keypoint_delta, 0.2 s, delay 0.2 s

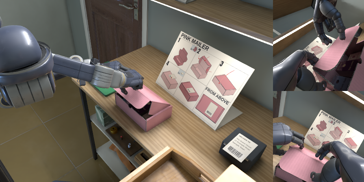R -25 620 774, 6 95 31, 76 -25 60, 41, tips 15 19 124, 24 75 125, 6 75 125, -10 40 66, -22 39 60. L -54 662 879, 66 75 8, -75 65 11, 42, tips 15 -19 124, 24 -75 126, 6 -75 125, -9 -41 66, -21 -39 60. Base. Camera 789, 0 63 77, 100 1 0

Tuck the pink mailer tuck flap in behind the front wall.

R502509502506499504500500498t500500500i500500500m500500500r500500499l500500499 L500500500503498499497504500t502498500i499502499l500500500
